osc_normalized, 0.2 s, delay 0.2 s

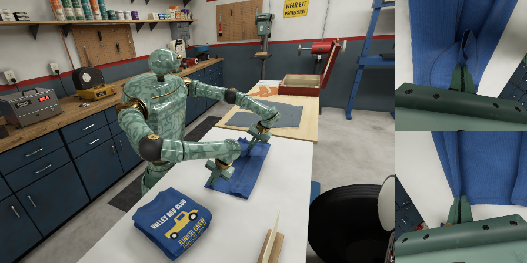R 501 -211 31, -42 0 -91, 91 1 -42, 3. L 584 111 47, -42 -1 -91, -91 0 42, 3. Base. Camera 822 -821 631, -46 76 -45, 87 48 -8

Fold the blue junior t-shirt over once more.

[0.015, 0.004, -0.003, 0.005, -0.011, 0.000, 0.76, 0.014, 0.001, -0.018, 0.005, -0.007, 0.000, 0.76, 0.000, 0.000, 0.000]
